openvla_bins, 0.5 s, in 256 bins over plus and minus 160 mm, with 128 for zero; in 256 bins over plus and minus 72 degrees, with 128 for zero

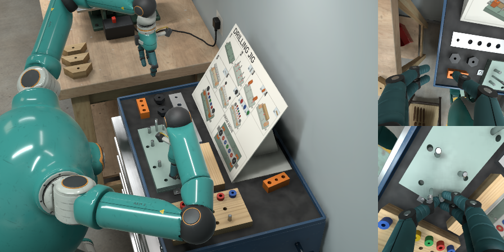R -18 137 1707, 5 65 76, 56 -65 52, 0, tips 0 -10 145, 12 10 147, -12 5 145. L -129 -196 1940, 2 72 69, 37 64 -68, 43, tips 0 31 145, 12 -29 147, -12 -29 147. Base. Camera 1313, -2 -73 -69

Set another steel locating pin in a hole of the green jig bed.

128 128 128 128 128 128 14 128 121 129 128 137 130 128 132 128 128 128 128 128 128 128 88 128 128 128 128 128 128 128 128 128 128 128 128
